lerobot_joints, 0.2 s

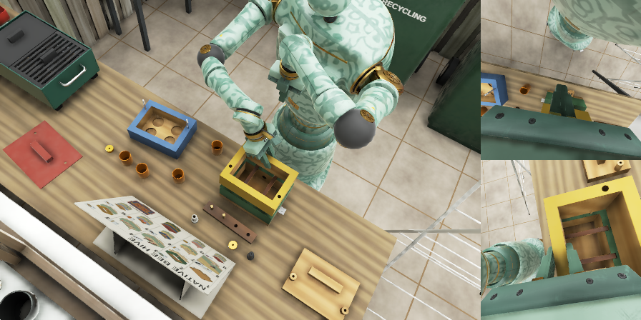R joints 86 -2 -74 85 112 -94 1, 432 170 154, -16 46 -87, 94 34 1, 22. L joints 131 21 -88 133 -93 99 -79, 298 49 257, 0 0 -100, -37 93 0, 0. Torso joints 226. Base. Camera 886 500 1175, -33 -34 -88, -80 60 7
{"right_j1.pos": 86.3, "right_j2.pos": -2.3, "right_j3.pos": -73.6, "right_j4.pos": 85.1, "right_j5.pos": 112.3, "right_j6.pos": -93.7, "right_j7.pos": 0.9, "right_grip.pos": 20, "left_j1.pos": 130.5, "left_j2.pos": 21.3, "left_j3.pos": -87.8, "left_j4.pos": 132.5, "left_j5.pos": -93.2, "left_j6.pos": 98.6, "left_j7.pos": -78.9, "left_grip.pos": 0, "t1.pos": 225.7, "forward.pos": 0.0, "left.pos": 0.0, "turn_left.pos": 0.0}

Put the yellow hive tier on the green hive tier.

{"right_j1.pos": 85.6, "right_j2.pos": -1.9, "right_j3.pos": -73.9, "right_j4.pos": 86.4, "right_j5.pos": 110.7, "right_j6.pos": -92.7, "right_j7.pos": 1.5, "right_grip.pos": 0, "left_j1.pos": 130.5, "left_j2.pos": 21.2, "left_j3.pos": -87.8, "left_j4.pos": 132.5, "left_j5.pos": -93.2, "left_j6.pos": 98.5, "left_j7.pos": -78.8, "left_grip.pos": 0, "t1.pos": 225.8, "forward.pos": 0.2, "left.pos": 0.1, "turn_left.pos": 0.0}
